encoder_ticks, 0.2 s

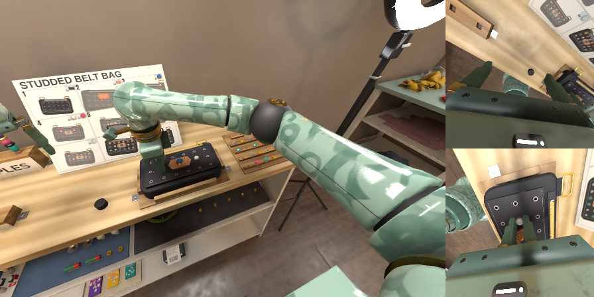R joints 95 3 -80 73 121 -119 19, 536 28 911, 0 1 -100, 100 0 0, 14. L joints 104 47 -73 84 143 -139 111, 561 308 1021, 0 0 -100, 35 -94 0, 110. Torso joints 245. Base. Camera 181 -31 1283, 67 -27 -70, -37 -93 0
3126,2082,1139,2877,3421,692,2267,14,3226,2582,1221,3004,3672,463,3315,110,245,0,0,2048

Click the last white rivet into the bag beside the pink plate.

3120,2081,1138,2873,3415,696,2263,7,3227,2580,1221,3000,3672,462,3314,110,244,0,0,2048
